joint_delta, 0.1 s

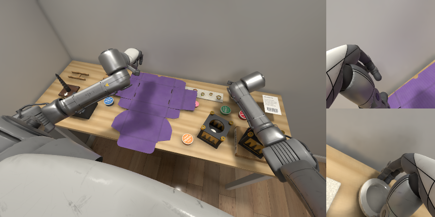R joints 45 11 -37 53 9 -57 44, 802 -139 827, 0 -6 -100, 100 -4 0, 75, tips 11 6 134, 26 96 135, 7 98 135, -11 44 66. L joints 9 50 -22 121 9 -65 50, 616 382 993, 31 8 -95, -95 -7 -31, 14, tips 16 -29 122, 18 -72 124, 6 -47 80, -11 -44 71. Torso joints 824. Base. Head 24 56. Camera 121 31 1510, 51 22 -83, 40 -92 0

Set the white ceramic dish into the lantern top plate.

R500500500500500500500485t501523499i499489500m500488499r500501498 L500500500500500500500499t500500500i500500500m500500500r500500500 B500500500 E499500
